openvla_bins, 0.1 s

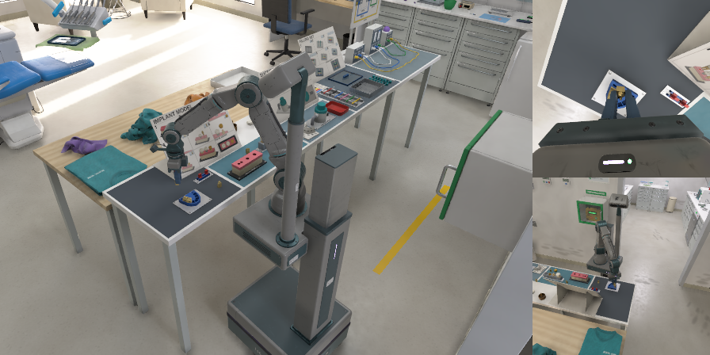R -369 7 1755, -3 80 60, 3 -60 80, 14. Base. Camera 1179, 3 -80 -60

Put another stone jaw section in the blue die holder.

145 138 127 128 112 116 0 128 128 128
